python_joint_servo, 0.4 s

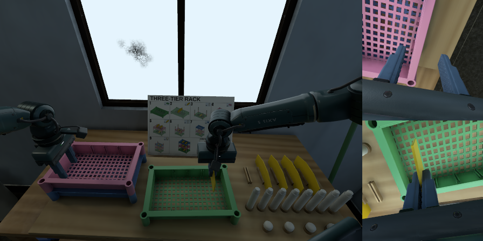R joints 94 56 -118 110 -96 67 -105, 413 -266 181, -1 0 -100, 36 93 0, 2. L joints 98 21 -124 63 -68 66 -77, 581 175 215, 0 0 -100, -92 39 0, 50. Torso joints 490. Base. Head -22 37. Camera 110 -32 673, 75 -29 -60, -37 -93 0
right.servo_j([1.645, 0.982, -2.051, 1.915, -1.672, 1.166, -1.829])
right.gripper.move(0.002)
left.servo_j([1.712, 0.361, -2.163, 1.108, -1.186, 1.159, -1.341])
left.gripper.move(0.050)
torso.move(0.490)
base.move(0.000, 0.000, 0.000)
head.move(-0.376, 0.640)

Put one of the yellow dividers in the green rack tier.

right.servo_j([1.602, 0.772, -2.039, 1.892, -1.691, 1.140, -1.652])
right.gripper.move(0.000)
